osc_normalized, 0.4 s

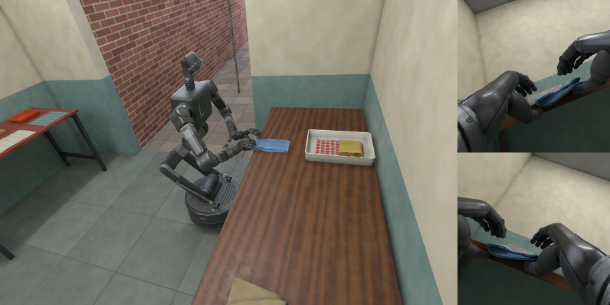R 421 -43 23, 88 40 -26, 29 0 96, 43, tips 15 18 124, 21 76 125, 4 76 125, -12 76 122, -28 78 109. L 423 54 9, 86 -39 -32, -34 0 -94, 43, tips 15 -18 124, 21 -76 125, 4 -76 125, -12 -77 122, -27 -78 109. Base. Camera 826 -1386 986, -33 75 -58, 94 31 -13

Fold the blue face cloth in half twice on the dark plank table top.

[-0.006, 0.001, 0.022, -0.001, -0.054, 0.000, -0.08, -0.001, -0.019, 0.000, 0.000, 0.026, 0.000, 0.000, 0.027, 0.000, 0.000, 0.028, 0.000, -0.001, 0.026, 0.000, 0.008, -0.051, -0.012, -0.001, -0.006, -0.007, -0.08, -0.001, 0.019, 0.000, 0.000, -0.020, 0.000, 0.000, -0.024, 0.000, 0.000, -0.023, 0.000, 0.000, -0.021, 0.000, 0.000, 0.000, 0.000]
